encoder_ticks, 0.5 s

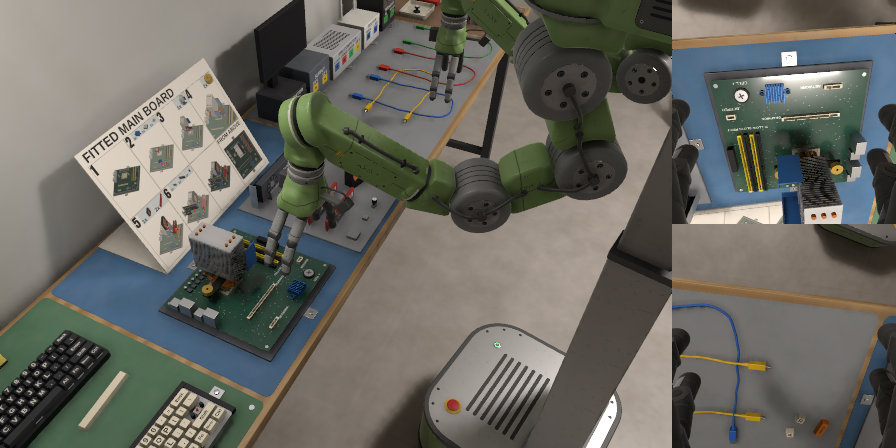R joints 6 -19 79 56 113 156 -3, 478 -237 160, 0 0 -100, -34 94 0, 126, tips 18 -74 147, 18 74 147, -18 74 147, -18 -74 147. L joints 35 -26 74 75 105 163 -13, 383 418 173, 6 8 -100, -12 99 7, 126, tips 19 74 146, 18 -74 147, -18 -74 146, -18 73 147. Torso joints 742. Base. Camera -148 957 930, 46 -56 -69, -78 -63 -2
2111,1832,2950,2680,3330,3825,2015,126,18,-74,147,18,74,147,-18,74,147,-18,-74,147,2447,1751,2895,2900,3241,3902,1903,126,19,74,146,18,-74,147,-18,-74,146,-18,73,147,742,0,0,2048

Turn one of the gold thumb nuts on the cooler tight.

2111,1832,2950,2680,3330,3825,2015,126,18,-74,147,18,74,147,-18,74,147,-18,-74,147,2592,2005,2635,2885,3389,3728,1959,126,19,74,146,18,-74,146,-18,-74,146,-18,73,147,742,0,0,2048
